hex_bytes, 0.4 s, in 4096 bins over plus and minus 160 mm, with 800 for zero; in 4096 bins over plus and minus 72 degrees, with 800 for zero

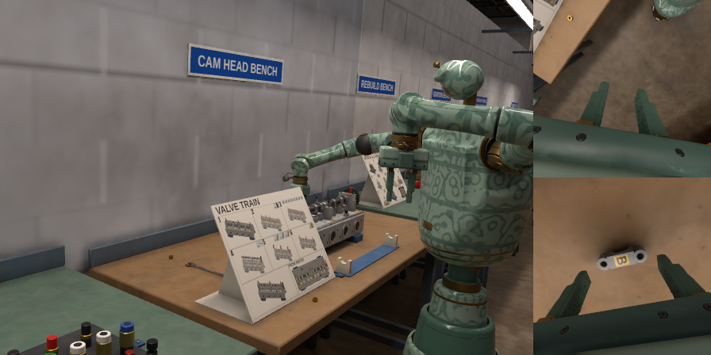R 168 480 2077, 0 100 0, 52 0 86, 89. L 337 218 1149, 0 100 0, 99 0 -11, 36. Base. Camera 534, 1 16 99, 100 -6 0

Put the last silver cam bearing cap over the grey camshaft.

8277FD8FF800800800309800800800800800800ACC800800800
